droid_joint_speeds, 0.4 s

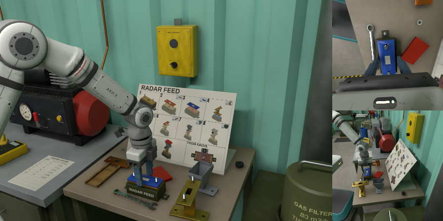R joints 6 27 110 0 42 65, 553 -54 62, 1 0 -100, 95 32 1, 54. Torso joints 424. Camera 68 -677 612, 64 67 -38, 71 -71 -5

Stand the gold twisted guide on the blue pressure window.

[0.15, -0.10, -0.14, 0.01, 0.24, -0.88, 0.47, 0.000]
